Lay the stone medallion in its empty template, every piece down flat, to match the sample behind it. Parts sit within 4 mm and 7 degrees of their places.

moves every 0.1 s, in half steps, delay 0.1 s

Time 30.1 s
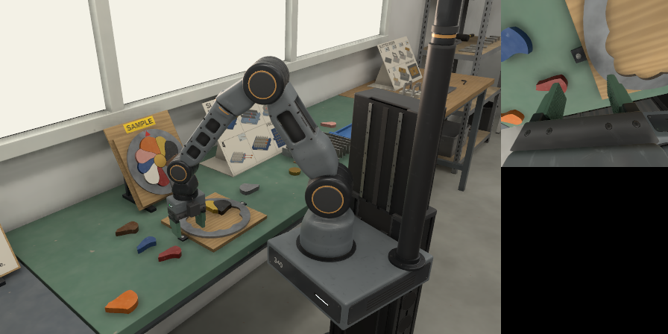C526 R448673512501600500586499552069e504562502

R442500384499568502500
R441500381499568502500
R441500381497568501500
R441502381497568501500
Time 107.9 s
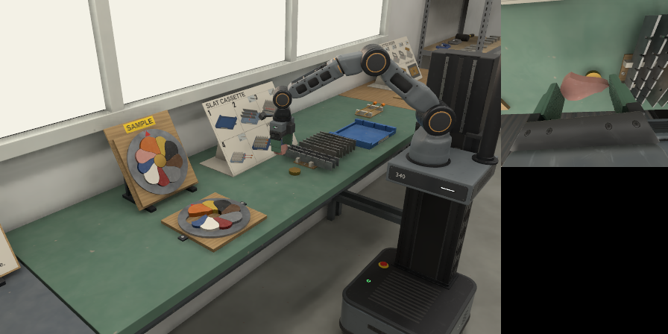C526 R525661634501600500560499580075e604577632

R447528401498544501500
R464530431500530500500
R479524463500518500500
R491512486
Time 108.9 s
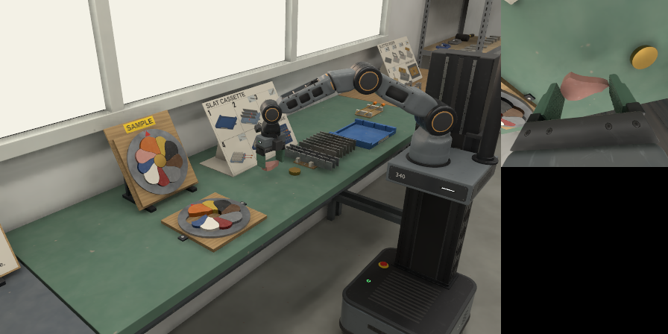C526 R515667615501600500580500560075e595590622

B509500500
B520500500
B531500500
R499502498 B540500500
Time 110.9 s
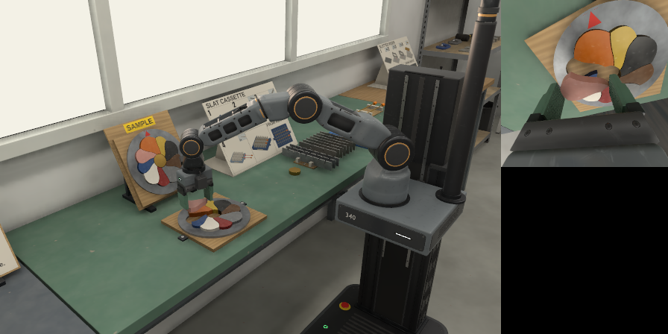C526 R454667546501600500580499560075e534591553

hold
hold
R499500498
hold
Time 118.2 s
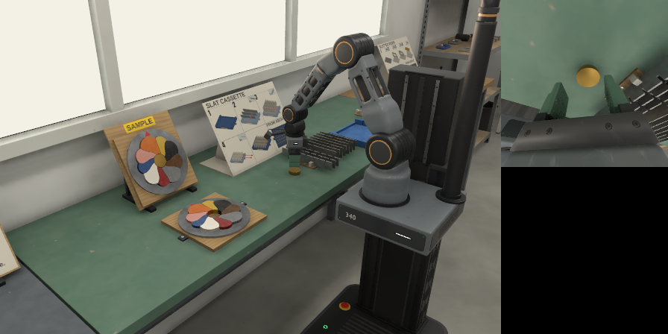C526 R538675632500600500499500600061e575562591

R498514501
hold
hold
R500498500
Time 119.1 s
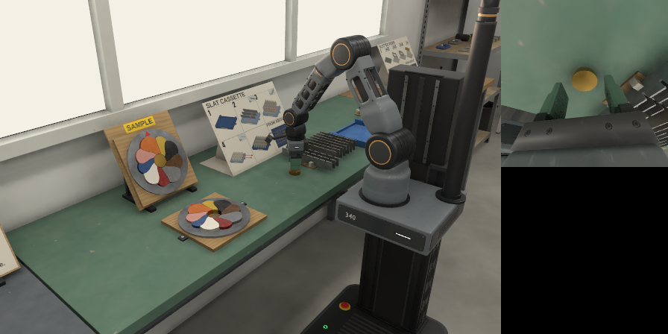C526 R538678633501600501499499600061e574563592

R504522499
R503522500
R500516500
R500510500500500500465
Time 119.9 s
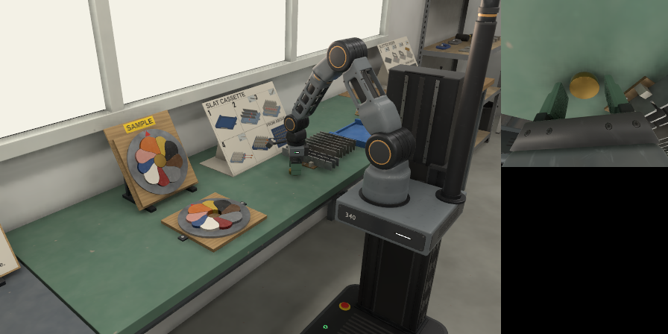C526 R539683633501600501499499600054e572565594

hold
hold
hold
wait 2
R500488500
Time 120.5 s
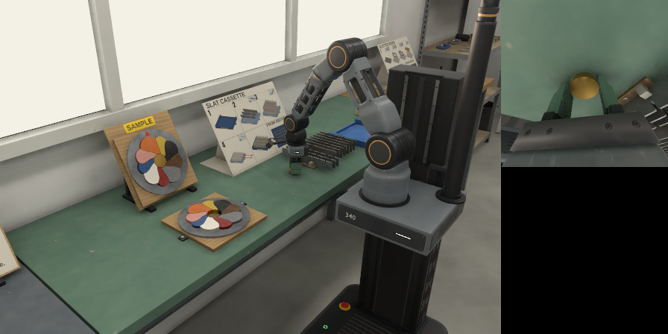C526 R539683633501600501499499600045e572565594

R499472498
R494450492
R483436480
R461448457
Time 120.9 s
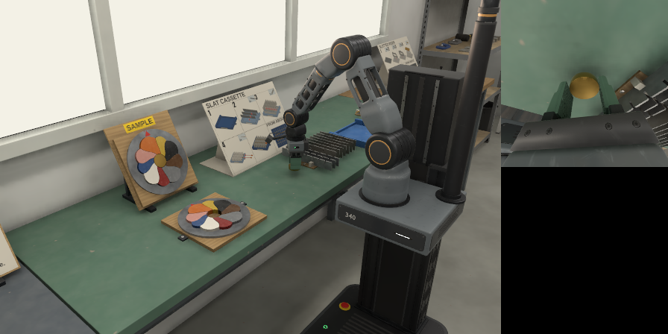C526 R538676632501600501499499600045e574563591

R441472432
R424492415
R418498407
R415500404498500501500
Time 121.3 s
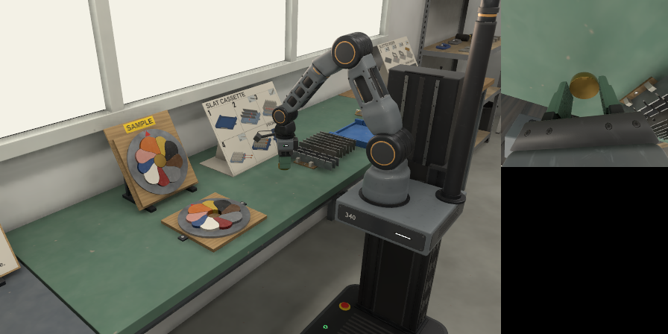C526 R525671617501600501499499600045e573560582

R415500404
R415500404
R415498404
R415500404
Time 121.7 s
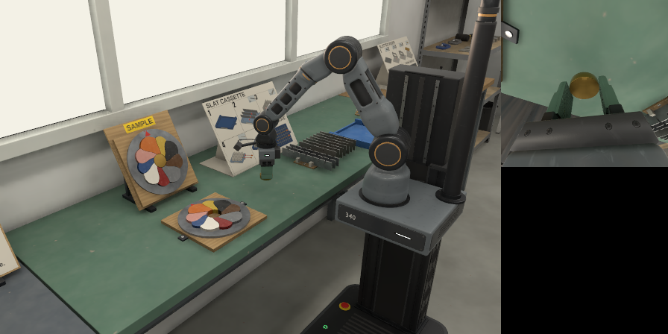C526 R508671597501600501499499600045e565561575

R415500404
R415500404
R415500404
R415500404
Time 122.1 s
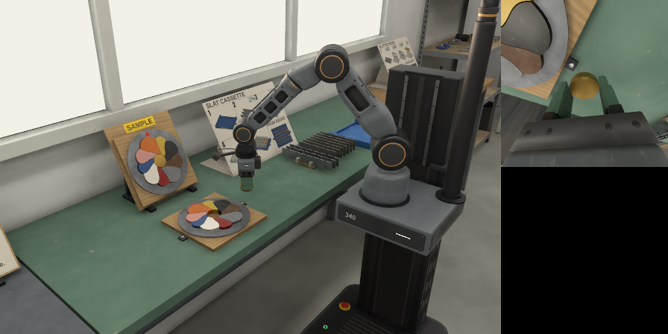C526 R489671575501600501499499600045e553567566

R417500405
R418500407
R424500412
R441508432
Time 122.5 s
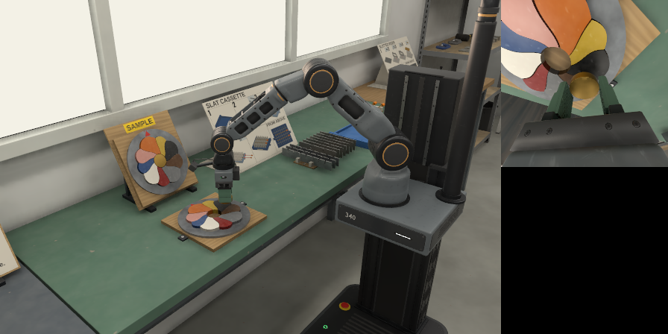C526 R474671558501600501499499600045e546574559

R460516455
R479522478498500501500
R492520494
R498512501
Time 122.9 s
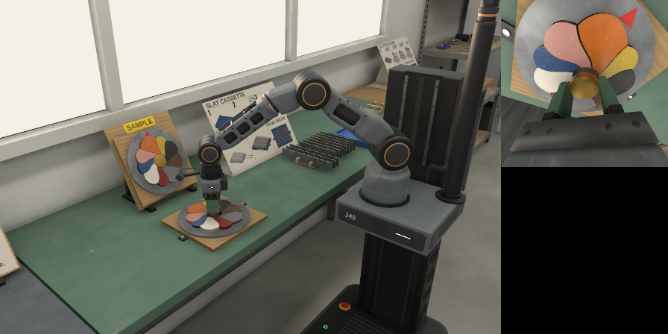C526 R467675549501600501499499600045e539582554

hold
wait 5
R501500502
R503500503
R503502503
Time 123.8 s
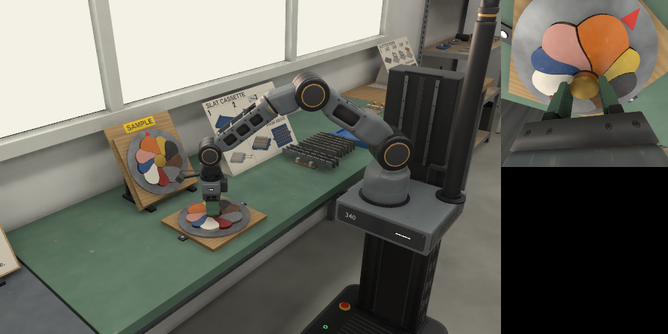C526 R467675549501600501499499600045e539582555

R501504502
R500506500
R500504500
R500504500
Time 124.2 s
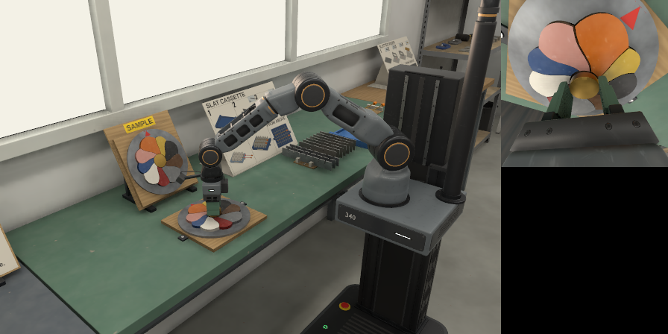C526 R467677550501600501499499600045e539583555

R502506499
R500506500
R500504500
R500504500
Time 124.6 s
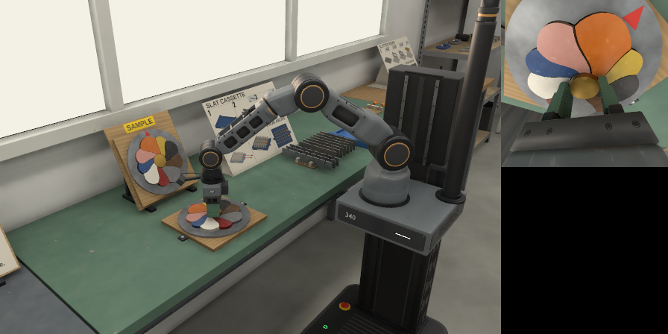C526 R467678550501600501499499600045e538583555

R500504500
hold
hold
hold
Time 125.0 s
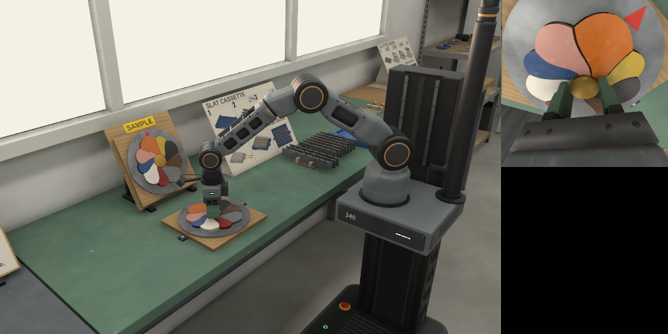C526 R467679550501600501499499600045e538584555

R502500499500500500510
R502500499500500500506
hold
hold
hold
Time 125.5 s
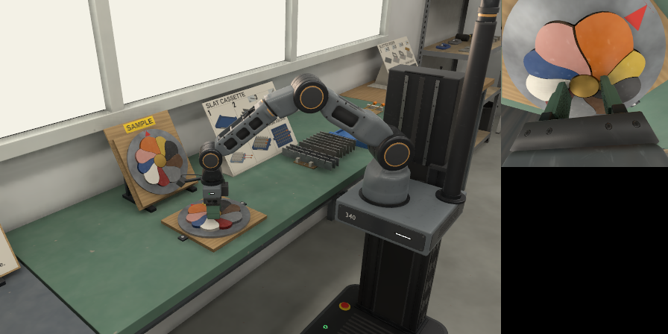C526 R467679550501600501499499600052e538584555

hold
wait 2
R500488500
R500474500
R501446502
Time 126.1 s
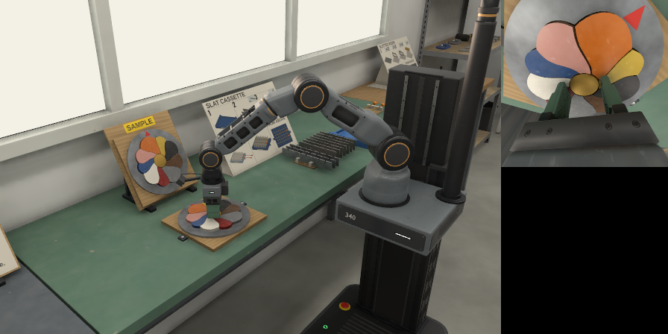C526 R467676550501600501499499600051e539582555

R504422502500500500540
R517408502500500500540
R534410500500500500540
R548424502500500500540
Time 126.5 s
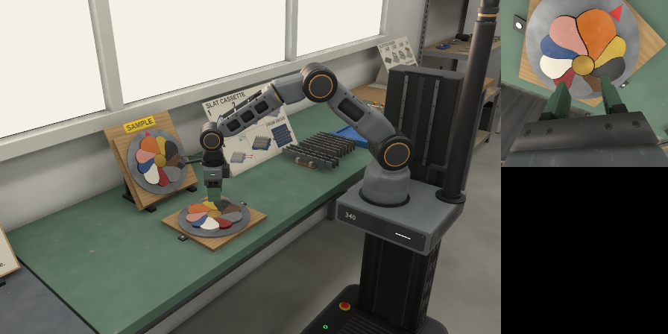C526 R470659550500600501499499600053e547573555

R554444502500500500540
R543470501
R524490501
R510500500
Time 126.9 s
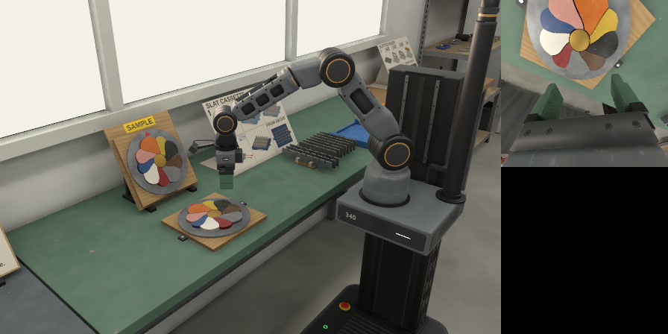C526 R479651550500600501499499600089e556565556

R503502500
hold
hold
hold
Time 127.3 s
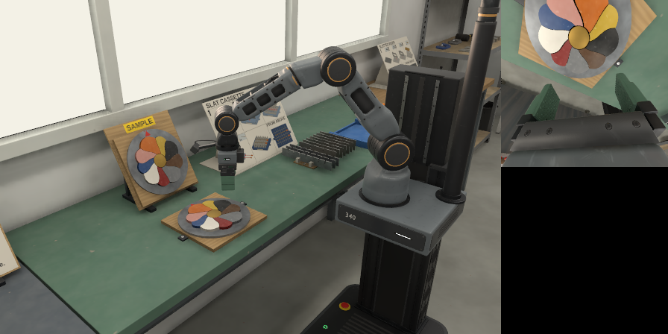C526 R479651550500600501499499600093e556565556

hold
hold
hold
hold
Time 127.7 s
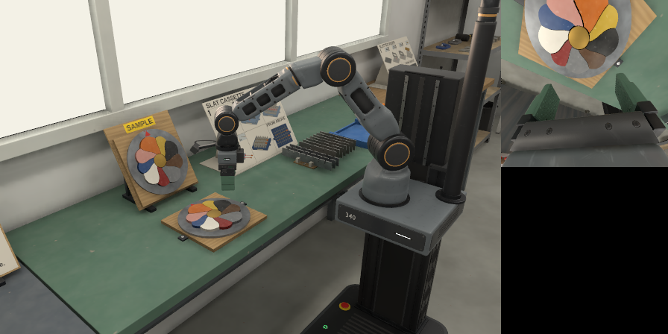C526 R479651550500600501499499600093e556565556

done
